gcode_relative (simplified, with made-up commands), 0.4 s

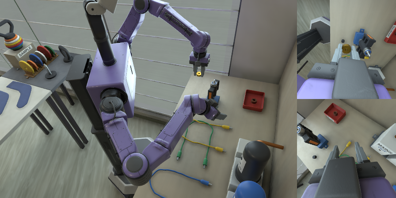R 542 -199 1026, 64 30 -71, 42 -91 0, 52. L 491 63 1052, 0 0 -100, 90 -44 0, 28. Base. Camera 325 -840 1838, -10 69 -72, 99 0 -14

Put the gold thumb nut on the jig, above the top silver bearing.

T2 G91 G1 X54.0 Y-40.8 Z0.2 A0.0 B0.2 C7.6 S10.3
